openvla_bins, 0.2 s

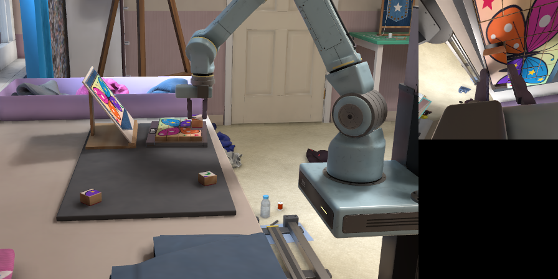R -19 -72 1607, -1 95 30, -100 0 -3, 31. Camera 482, 1 -96 -30

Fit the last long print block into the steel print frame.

129 133 130 127 126 133 94
